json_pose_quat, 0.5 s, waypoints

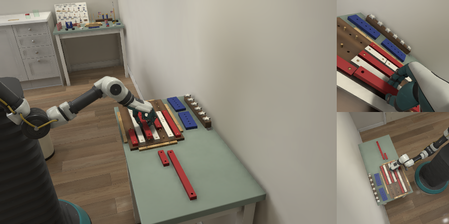R 562 -299 50, 3 -1 -100, 97 -26 3, 17, tips 14 30 124, 23 62 125, 6 62 125, -10 42 56, -22 41 51. Base. Camera 151 -1215 663, 44 75 -49, 85 -52 -4
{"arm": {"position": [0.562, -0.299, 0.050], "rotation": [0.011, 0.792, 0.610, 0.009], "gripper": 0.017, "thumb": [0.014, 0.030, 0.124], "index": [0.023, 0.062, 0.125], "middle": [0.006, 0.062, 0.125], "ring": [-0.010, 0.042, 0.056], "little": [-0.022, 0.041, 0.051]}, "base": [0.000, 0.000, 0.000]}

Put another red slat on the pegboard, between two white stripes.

{"arm": {"position": [0.562, -0.299, 0.044], "rotation": [0.006, 0.792, 0.610, 0.022], "gripper": 0.002, "thumb": [0.017, 0.049, 0.117], "index": [0.022, 0.052, 0.122], "middle": [0.006, 0.054, 0.121], "little": [-0.021, 0.041, 0.051]}, "base": [0.000, 0.000, -0.001]}
